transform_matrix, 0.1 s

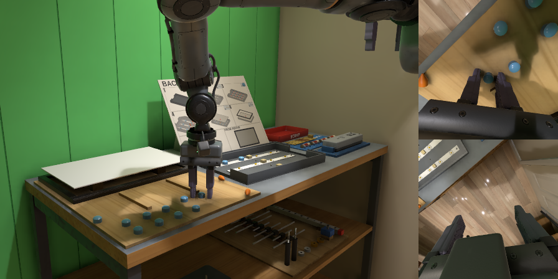R 318 -55 369, 0 0 -100, 0 -100 0, 94. L 277 494 21, 0 0 -100, 42 91 0, 30. Base. Camera -516 736 342, 93 -31 -22, -31 -95 0
right matrix: 1.000 0.001 0.000 0.318 0.001 -1.000 0.000 -0.055 0.000 0.000 -1.000 0.369; gripper: 0.094
left matrix: -0.909 0.418 0.001 0.277 0.418 0.909 0.001 0.494 -0.001 0.002 -1.000 0.021; gripper: 0.030
base: 0.000 0.000 0.000

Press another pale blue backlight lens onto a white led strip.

left matrix: -0.909 0.417 0.002 0.277 0.417 0.909 0.001 0.494 -0.001 0.002 -1.000 0.021; gripper: 0.000
